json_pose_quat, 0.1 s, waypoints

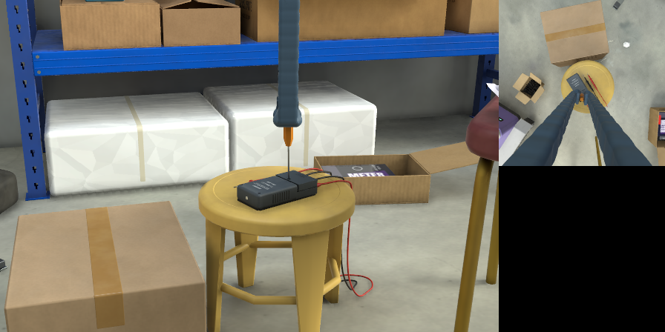R 773 -395 427, -1 0 -100, 46 -89 0, 13. Camera 279 608 700, 47 -82 -32, -87 -49 0
{"arm": {"position": [0.773, -0.395, 0.427], "rotation": [0.000, 0.972, 0.236, -0.003], "gripper": 0.013}}

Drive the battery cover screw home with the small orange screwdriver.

{"arm": {"position": [0.773, -0.395, 0.423], "rotation": [0.002, 0.998, 0.060, 0.001], "gripper": 0.007}}
